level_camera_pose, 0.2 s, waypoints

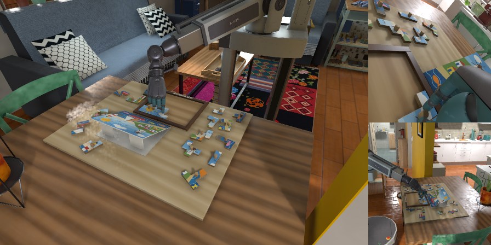R -97 552 784, 0 100 -5, 9 -5 -99, 0, tips 15 39 122, 18 63 123, 6 36 87, -9 31 78, -19 32 70. Base. Camera 596, 0 63 78, 100 0 0
R476638446500600495509495401000t500500500i500500500m500500500r500500500l500500500 B500500500

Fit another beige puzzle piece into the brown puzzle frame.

Rt500497500i500503500
